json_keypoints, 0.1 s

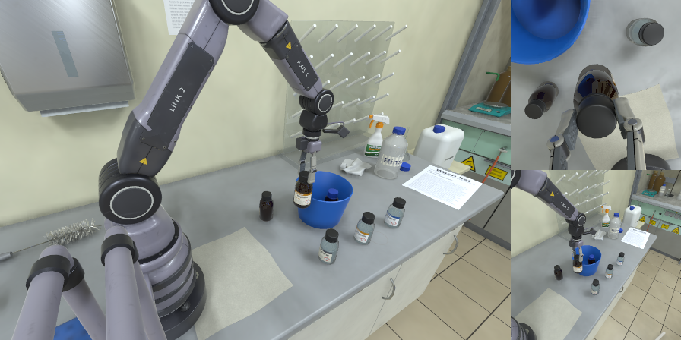R 419 4 249, -1 1 -100, -8 -100 -1, 33. Camera 24 -421 591, 42 75 -51, 87 -49 0
{"arm": {"points": [419.7, 2.9, 369.0, 421.0, 30.2, 249.1, 417.0, -23.1, 248.9]}}

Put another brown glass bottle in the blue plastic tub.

{"arm": {"points": [467.7, 23.2, 383.0, 466.2, 33.8, 263.1, 467.5, 13.8, 263.0]}}
